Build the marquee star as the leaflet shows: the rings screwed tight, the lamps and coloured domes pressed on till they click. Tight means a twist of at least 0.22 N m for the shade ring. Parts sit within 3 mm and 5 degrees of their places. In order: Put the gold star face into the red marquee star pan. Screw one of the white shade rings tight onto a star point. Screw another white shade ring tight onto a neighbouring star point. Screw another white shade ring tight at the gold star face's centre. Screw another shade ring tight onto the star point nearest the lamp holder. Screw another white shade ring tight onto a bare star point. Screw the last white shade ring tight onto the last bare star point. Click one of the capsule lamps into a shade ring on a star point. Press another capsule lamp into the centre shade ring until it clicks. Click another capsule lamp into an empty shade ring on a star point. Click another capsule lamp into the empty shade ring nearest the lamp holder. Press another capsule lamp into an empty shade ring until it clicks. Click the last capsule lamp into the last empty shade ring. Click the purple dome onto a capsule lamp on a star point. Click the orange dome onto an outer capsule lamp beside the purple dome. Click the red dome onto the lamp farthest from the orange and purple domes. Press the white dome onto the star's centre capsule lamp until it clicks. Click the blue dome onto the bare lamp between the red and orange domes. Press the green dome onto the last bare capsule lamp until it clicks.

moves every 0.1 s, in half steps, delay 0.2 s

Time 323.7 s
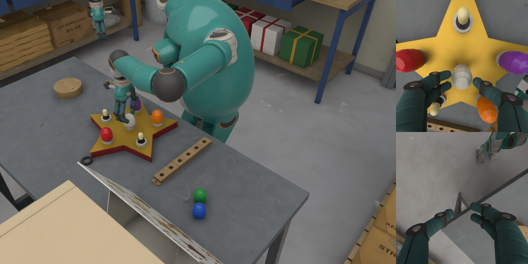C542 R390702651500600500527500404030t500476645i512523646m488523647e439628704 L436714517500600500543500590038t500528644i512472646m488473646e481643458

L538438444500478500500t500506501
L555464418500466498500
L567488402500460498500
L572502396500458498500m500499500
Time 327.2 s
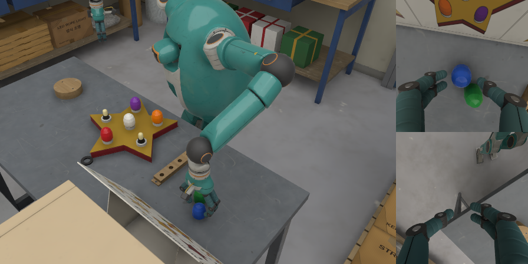C542 R390702651500600500527500404030t500476645i512523646m488523647e439629704 L502727419500600500419500559054t500536645i512465646m488465647e554631457

L500506500t500495500i500504500m500505500
Lt500495500i500505500m500505500
Lt500495500i500505500m500505500
Lt500495500i500504500m500505500
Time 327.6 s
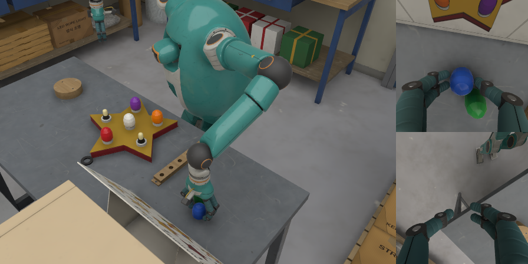C542 R390702651500600500527500404030t500476645i512523646m488523647e439628704 L502732419500600500419500559043t500530645i512470646m488471647e552632456

Lt500501500i500505500m500501500
L500496500t500494498i500504499m500505498
L500474500t500482494i500512497m500514496
L498446502t500471489i500519494m500521493
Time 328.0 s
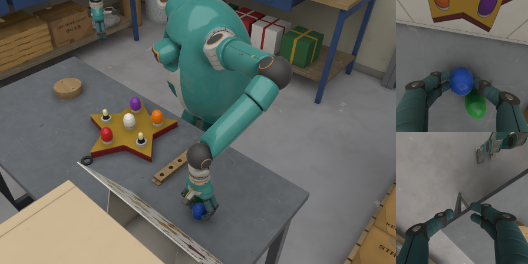C542 R390702651500600500527500404030t500476645i512523646m488523647e439628704 L502732419500600500419500559037t500528646i512474647m488473647e552632456

L495418507t500470487i500521492m500523492
L487402519t500471487i500522492m500524492e535488523
L472408541500500498500
L455430565m500525491
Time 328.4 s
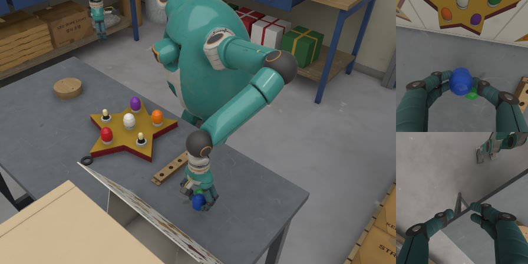C542 R390702651500600500527500404030t500476645i512523646m488523647e439628704 L501718420500600500419500559033t500525645i512475646m488474646e556629459

L443462581
L436488590
L433500594
L433500596
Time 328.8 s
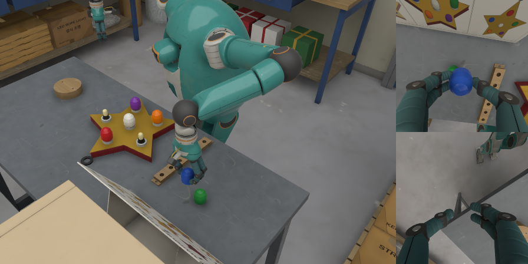C542 R390702651500600500527500404030t500476645i512523646m488523647e439628704 L491706435500600499419501559032t500524645i512475646m488474646e559628461

L433500596
L433500594
L433500594
L431500594500500500500
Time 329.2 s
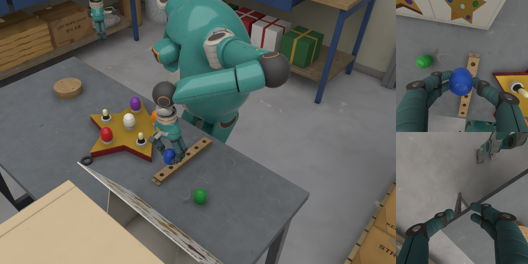C542 R390702651500600500527500404030t500476645i512523646m488523647e439628704 L477706455500600500419501559032t500524645i512475646m488474646e551629456

L431502596e404510475
L433502596
L433502594
L438510589
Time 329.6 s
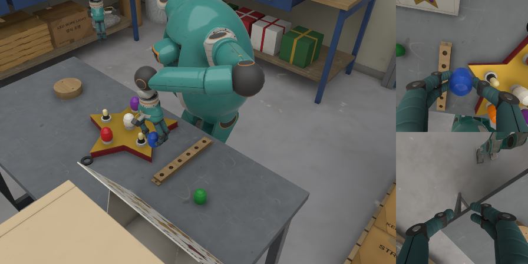C542 R390702651500600500527500404030t500476645i512523646m488523647e439629704 L462706476501600499419501559032t500524645i512475646m488474646e533632450

L451516566
L470520542
L487516519
L497506506
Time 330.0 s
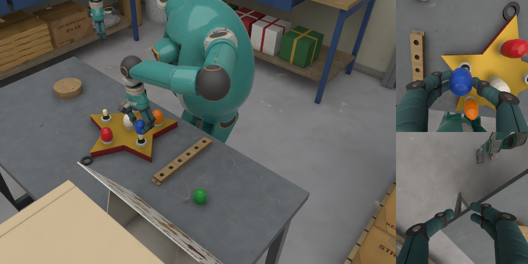C542 R390702651500600500527500404030t500476645i512523646m488523647e439629704 L450708493501600500419501559032t500524645i512475646m488474646e511636449

hold
hold
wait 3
L501502496
L499506494498500502500
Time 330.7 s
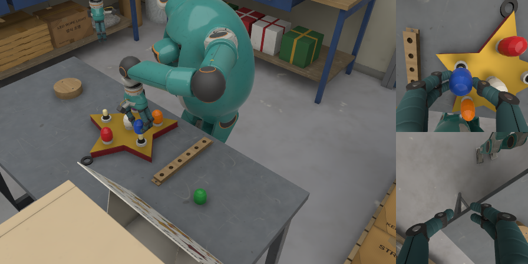C542 R390702651500600500527500404030t500476645i512523646m488523647e439629704 L449709494500600500419500559032t500524645i512475646m488474646e508637450

L499518496e498500500
L500530498
L500532500
L500530500
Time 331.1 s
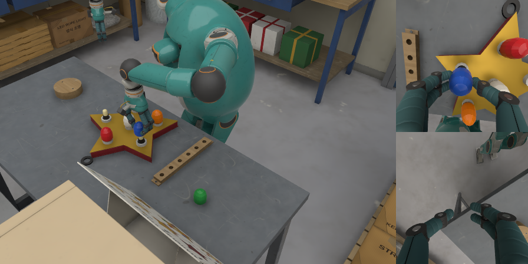C542 R390702651500600500527500404030t500476645i512523646m488523647e439629704 L449712494500600499419500559032t500524645i512475646m488474646e508637450

L500524500
L500520500
L500520500
L500526500
